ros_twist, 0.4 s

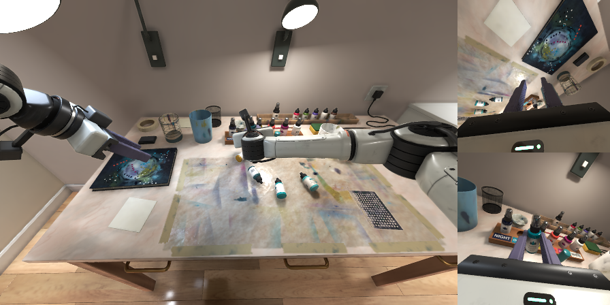R 694 -121 103, 91 -17 -38, -8 -97 24, 32. L 482 237 172, 47 -24 -85, 66 74 15, 40. Base. Head -2 42. Camera 154 -3 460, 74 -3 -67, -3 -100 0

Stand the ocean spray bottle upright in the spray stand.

right_twist: {linear: {x: 0.119, y: 0.043, z: -0.012}, angular: {x: 0.47, y: -0.29, z: -0.30}}
right_gripper: {position: 0.029}
left_twist: {linear: {x: 0.000, y: 0.000, z: 0.000}, angular: {x: 0.00, y: 0.00, z: 0.00}}
left_gripper: {position: 0.040}
cmd_vel: {linear: {x: 0.000, y: 0.000}, angular: {z: 0.000}}
head: {pan: 0.00, tilt: 0.00}
